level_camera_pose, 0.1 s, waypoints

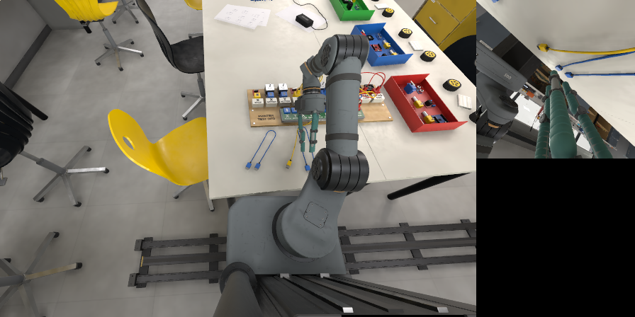R 278 637 367, 0 55 -83, -1 83 55, 30. Base. Head 0 63. Camera 700, 0 89 45, 100 0 0
R569659342500555417499583555030 B500500500 E500500

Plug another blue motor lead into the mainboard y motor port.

R570663341505551414495586550030 B500499500
